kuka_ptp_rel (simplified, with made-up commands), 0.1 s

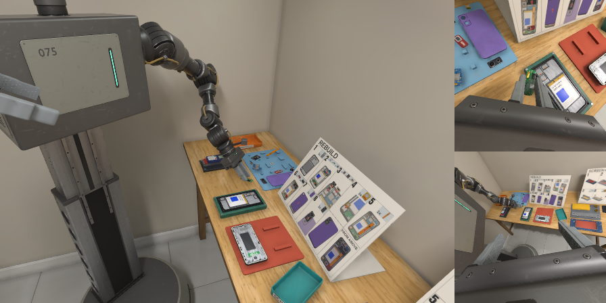R joints 81 60 -34 140 -65 30 -68, 368 -168 590, 10 81 -57, 99 -14 -3, 110. L joints -35 60 -25 116 20 -40 -119, 312 470 81, 63 14 -77, 22 -98 0, 20. Torso joints 915. Base. Camera 805 -266 719, -54 67 -51, 77 64 2

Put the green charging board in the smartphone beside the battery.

L: PTP_REL {A1 0.64, A2 0.46, A3 -0.90, A4 0.24, A5 -1.39, A6 1.81, A7 -1.91}
L: GRIP(15.4)
